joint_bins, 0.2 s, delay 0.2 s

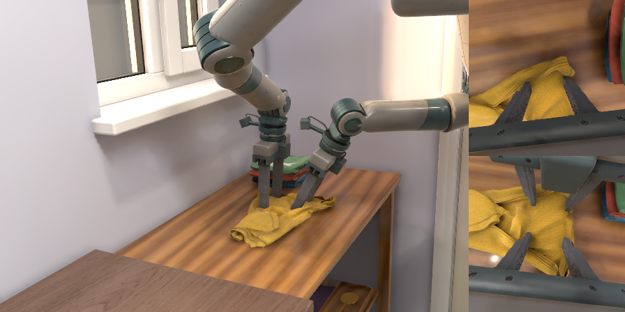R joints -15 15 -32 113 -14 -70 37, 394 -155 800, 47 -3 -88, 0 -100 4, 66. L joints 58 -8 -114 67 -121 60 -89, 482 -154 797, 8 -4 -100, 0 -100 4, 66. Torso joints 943. Base. Camera -98 1024 1285, 48 -83 -27, -87 -49 -5

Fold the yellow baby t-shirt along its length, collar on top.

127 130 129 129 131 130 128 165 128 125 128 124 128 129 128 164 128 128 128 128
